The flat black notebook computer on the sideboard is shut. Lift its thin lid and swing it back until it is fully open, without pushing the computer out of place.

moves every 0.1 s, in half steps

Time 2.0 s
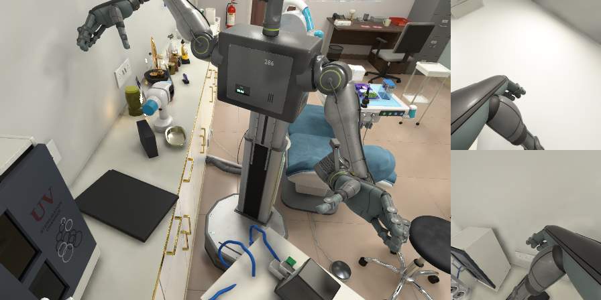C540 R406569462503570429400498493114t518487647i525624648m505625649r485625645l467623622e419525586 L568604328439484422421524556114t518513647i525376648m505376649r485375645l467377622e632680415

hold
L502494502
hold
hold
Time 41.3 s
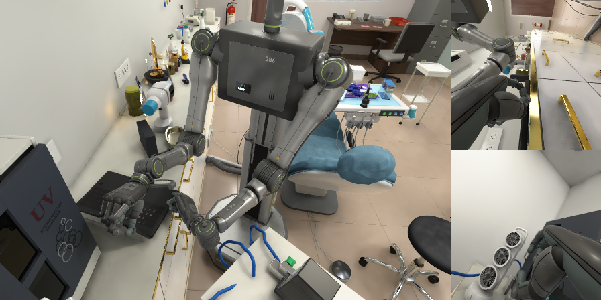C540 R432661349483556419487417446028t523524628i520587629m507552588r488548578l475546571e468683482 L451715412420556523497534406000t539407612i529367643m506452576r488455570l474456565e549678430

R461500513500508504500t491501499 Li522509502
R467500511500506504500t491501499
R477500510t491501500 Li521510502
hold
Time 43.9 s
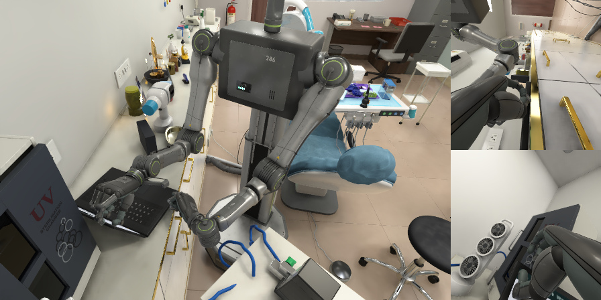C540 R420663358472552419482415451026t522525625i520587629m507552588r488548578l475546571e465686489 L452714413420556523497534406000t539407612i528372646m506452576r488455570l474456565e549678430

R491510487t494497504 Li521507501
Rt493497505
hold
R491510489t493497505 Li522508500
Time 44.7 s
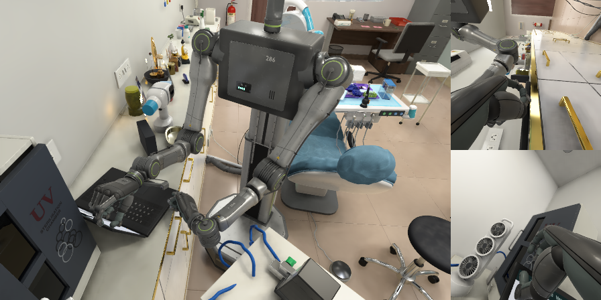C540 R419663357471552419482414452027t518525627i520587629m507552588r488548578l475546571e465685488 L452715413420556522498534406000t539407612i528371645m506452576r488455570l474456565e549678431

R484520477t495495505
R496502500500500500500 L498502498500500500500
Rt495495506 L496502498i522504500
Li522504500
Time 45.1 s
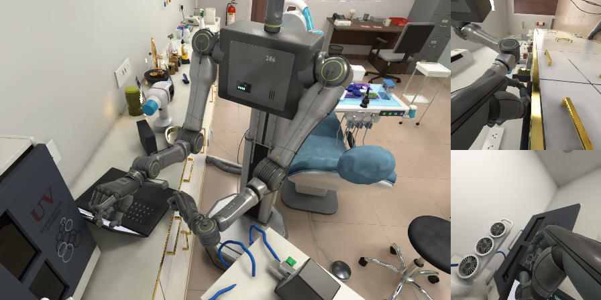C540 R419663358471552419482415452027t517525629i520587629m507552588r488548578l475546571e465685488 L451714413420555523499538407000t539407612i537371644m506452576r488455570l474456565e549678430

Li516505500
R498506496t497495503 Li515506500
Rt498495503 Li512505500
R497510494498498504500t499496502 L508516503i511504500
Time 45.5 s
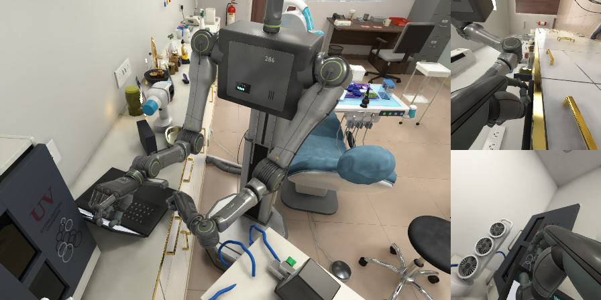C540 R419662358471552419482414452028t516523630i520587629m507552588r488548578l475546571e465686489 L451713413420555524499538408000t539407612i541371645m506452576r488455570l474456565e549678430

Rt500496502 L508520503i510503500
R495512492t501497501 L508526503i509503500
R493512487 L508528505
R493514485t502497501 L506528505i511503499
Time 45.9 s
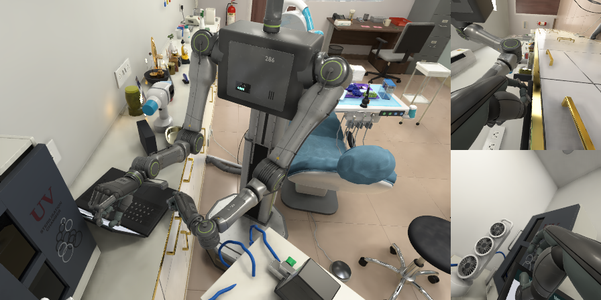C540 R419663358471551419483414452028t517524628i520587629m507552588r488548578l475546571e465686489 L451714413420555524498538408000t539407612i537370645m506452576r488455570l474456565e549678430

Li510503499
R495512486t502497503 L504522504
R495512486 Li511503500
Rt502497504 Li511505501
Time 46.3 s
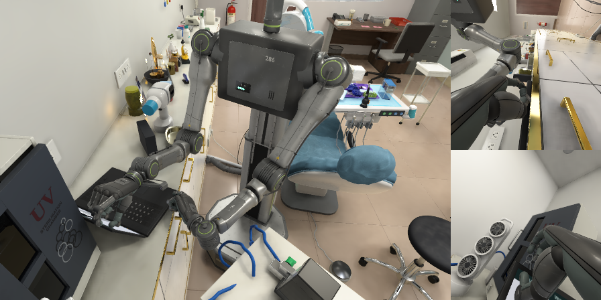C540 R418663358471551419483414452028t518524627i520587629m507552588r488548578l475546571e464685489 L451715413420555525498539408000t539407612i535369644m506452576r488455570l474456565e549677429

hold
hold
R502504496t502497505 L502516502
R507496509 L502510500
R516484525 L502496498
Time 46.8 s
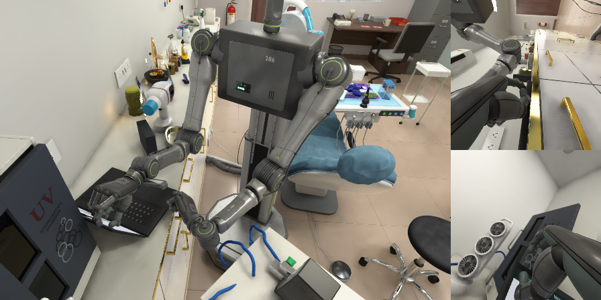C540 R418663358471551419483414451027t519524629i520587629m507552588r488548578l475546571e465686489 L451715413420555525498539408000t539407612i535368644m506452576r488455570l474456565e548677429

R522472544t502494504i499502501 L502478496
R532458565t500490508i498506507 L507462495i509506502
R537448582t499499500i499503503 L511448493i507506502
R540446590t497499503i499504506 L521438490i503505502
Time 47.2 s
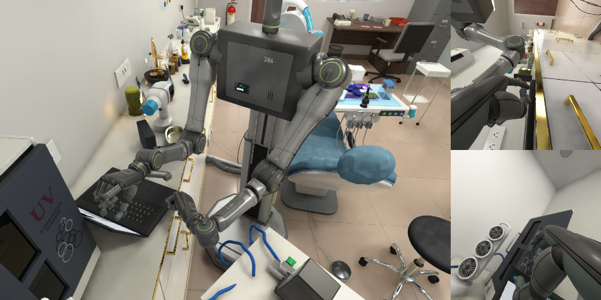C540 R422658366471551419483414452038t520516636i518592634m507552588r488548578l475546571e470689494 L451710412420556523498536407000t539407612i545373645m506452576r488455570l474456565e549678431

R540448590t496502500i500501502 L527436486i496499500
R539458586t498497507i500504508 L536440483i492496499
R535466579t500498505i500501501 L542444482i492496499
R530474567t501497505i500503506 L544452484i493497499
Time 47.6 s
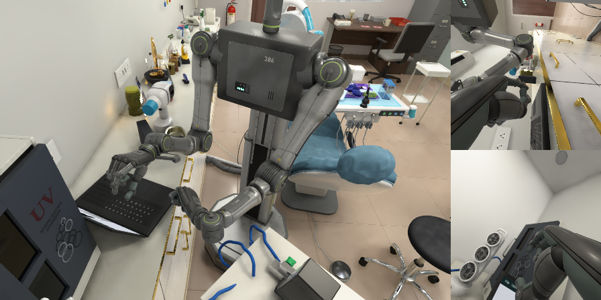C540 R428651380471551419483414452040t517516640i518595640m507552588r488548578l475546571e476692501 L456700409420556522498534406000t539407612i539370645m506452576r488455570l474456565e552680431

R525480552t501499502i500501502 L539458485
R519488538t501497505i500504508 L531470489
R512492523t497495506i500506507 L521480492
Rt500491505i500509505 L512490497
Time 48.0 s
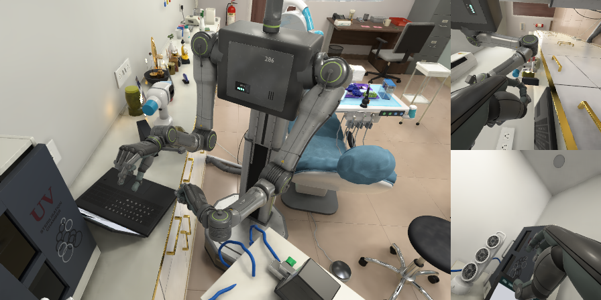C540 R431648387471551419483414452047t517511646i518601648m507552588r488548578l475546571e481693505 L461695407420556522498534406000t539407612i534369644m506452576r488455570l474456565e555681429

R501498506t498491502i500509501
R502498504t502493500i500506500
Rt502496500
Rt501498500
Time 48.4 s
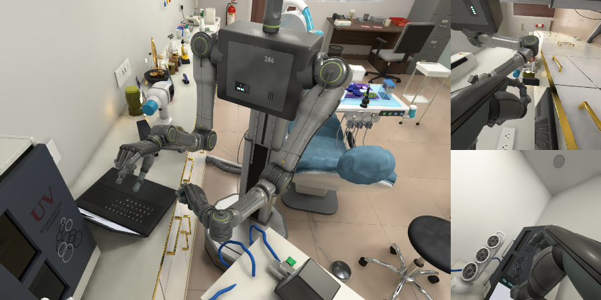C540 R431648388471551419483414452061t518502648i518610649m507552588r488548578l475546571e481693505 L462694407420556522498534406000t539407612i534369644m506452576r488455570l474456565e556681429

hold
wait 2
R504498502
hold
hold
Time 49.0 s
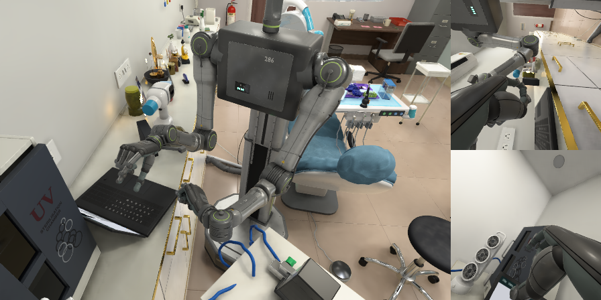C540 R431648388471551419483414452062t517501648i518610649m507552588r488548578l475546571e481693505 L462694407420556522498534406000t539407612i534369644m506452576r488455570l474456565e556681429

hold
hold
hold
hold
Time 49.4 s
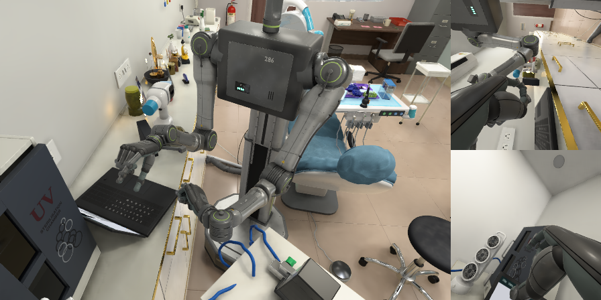C540 R431648388471551419483414452062t517501648i518610649m507552588r488548578l475546571e481693505 L462694407420556522498534406000t539407612i534369644m506452576r488455570l474456565e556681429

hold
hold
hold
hold
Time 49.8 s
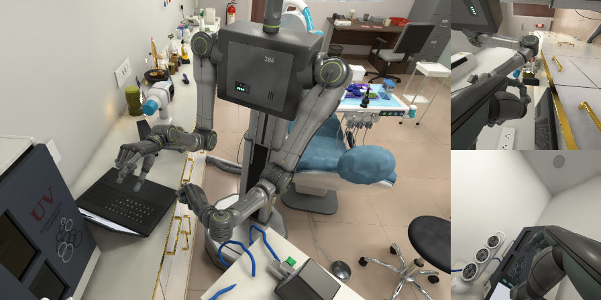C540 R431648388471551419483414452062t517501648i518610649m507552588r488548578l475546571e481693505 L462694407420556522498534406000t539407612i534369644m506452576r488455570l474456565e556681429

done
